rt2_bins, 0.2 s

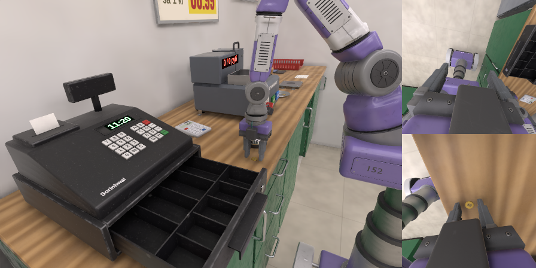R 112 -437 901, 0 0 -100, 0 -100 0, 40. L 426 -51 1232, 0 0 -100, 0 -100 0, 94. Camera 755 -227 1306, -75 -49 -43, -52 85 -7

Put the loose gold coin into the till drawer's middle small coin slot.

0 129 130 118 128 128 128 147 128 128 128 128 128 128 0
